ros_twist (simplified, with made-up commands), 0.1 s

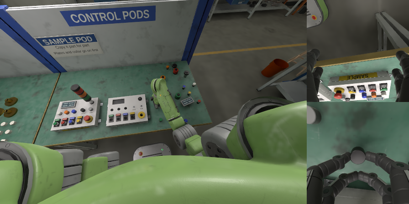R 447 -105 37, 0 0 -100, -99 -13 0, 19, tips 18 -17 146, 18 18 146, -18 5 141, -18 -5 141. L 151 576 124, 31 -9 -95, 28 96 0, 126, tips 18 74 147, 18 -74 147, -18 -74 147, -18 74 147. Base. Head -10 62. Camera 95 -10 767, 46 -8 -88, -18 -98 0

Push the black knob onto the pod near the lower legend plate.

right_twist: {linear: {x: 0.006, y: 0.189, z: 0.135}, angular: {x: 0.00, y: 0.00, z: -0.18}}
right_gripper: {position: 0.004}
right_thumb: {thumb_x: 0.000, thumb_y: 0.000, thumb_z: 0.000}
right_index: {index_x: 0.000, index_y: 0.000, index_z: 0.000}
right_middle: {middle_x: 0.000, middle_y: 0.000, middle_z: 0.000}
right_ring: {ring_x: 0.000, ring_y: 0.000, ring_z: 0.000}
left_twist: {linear: {x: 0.000, y: 0.000, z: 0.000}, angular: {x: 0.00, y: 0.00, z: 0.00}}
left_gripper: {position: 0.126}
left_thumb: {thumb_x: 0.000, thumb_y: 0.000, thumb_z: 0.000}
left_index: {index_x: 0.000, index_y: 0.000, index_z: 0.000}
left_middle: {middle_x: 0.000, middle_y: 0.000, middle_z: 0.000}
left_ring: {ring_x: 0.000, ring_y: 0.000, ring_z: 0.000}
cmd_vel: {linear: {x: 0.000, y: 0.000}, angular: {z: 0.00}}
head: {pan: 0.00, tilt: 0.00}
